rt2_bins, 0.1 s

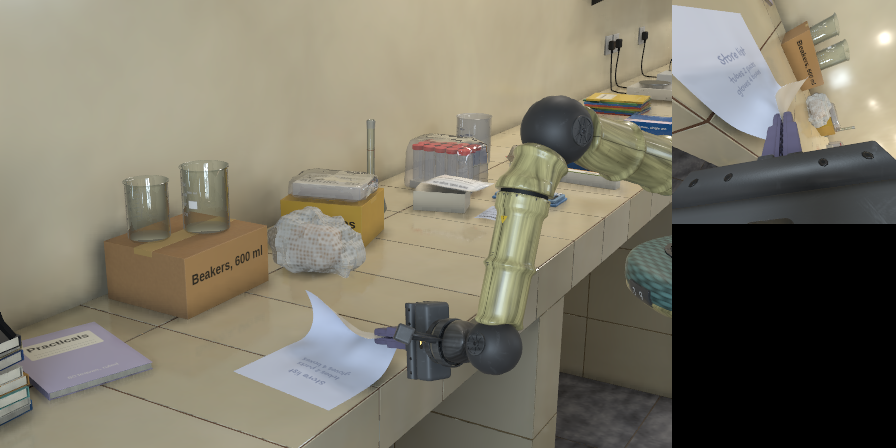R 628 30 59, 46 -85 -24, -4 -29 96, 2. Camera 974 1324 638, -20 -94 -28, -98 21 -1

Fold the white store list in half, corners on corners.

0 136 132 121 134 141 133 255
